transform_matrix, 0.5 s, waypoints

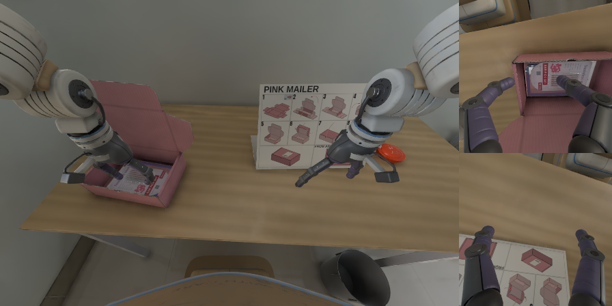R 321 -252 150, 0 0 -100, -18 98 0, 126, tips 0 -74 146, 0 73 147. L 320 249 150, 0 0 -100, 18 98 0, 63, tips 0 40 140, 0 -40 141. Base. Head 0 49. Camera 105 -1 503, 65 0 -76, 0 -100 0
right matrix: -0.984 -0.178 -0.001 0.321 -0.178 0.984 0.002 -0.252 0.001 0.002 -1.000 0.150; gripper: 0.126; thumb: 0.000 -0.074 0.146; index: 0.000 0.073 0.147
left matrix: -0.985 0.175 0.002 0.320 0.175 0.985 0.001 0.249 -0.001 0.001 -1.000 0.150; gripper: 0.063; thumb: 0.000 0.040 0.140; index: 0.000 -0.040 0.141
base: 0.000 0.000 0.000
head: 0.001 0.856

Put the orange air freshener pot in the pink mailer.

right matrix: -0.984 -0.178 -0.001 0.321 -0.178 0.984 0.001 -0.252 0.001 0.002 -1.000 0.150; thumb: 0.000 -0.074 0.147; index: 0.000 0.072 0.147
left matrix: -0.984 0.176 0.002 0.320 0.176 0.984 0.002 0.249 -0.002 0.002 -1.000 0.150
base: -0.001 -0.057 0.012
head: 0.002 0.856
